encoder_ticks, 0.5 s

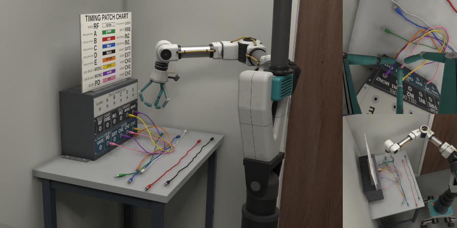R joints 104 55 -103 92 92 -78 -68, 668 -367 142, 17 3 -99, -24 97 -1, 23, tips 0 -19 167, 16 9 168, -15 9 168. Torso joints 369. Base. Camera -414 1269 656, 50 -83 -26, -85 -52 2
3234,2673,871,3096,3097,1161,1279,23,0,-19,167,16,9,168,-15,9,168,369,0,0,2048

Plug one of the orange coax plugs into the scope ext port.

3198,2656,856,3086,3131,1105,1327,24,0,-19,167,16,9,168,-14,8,167,369,0,0,2048
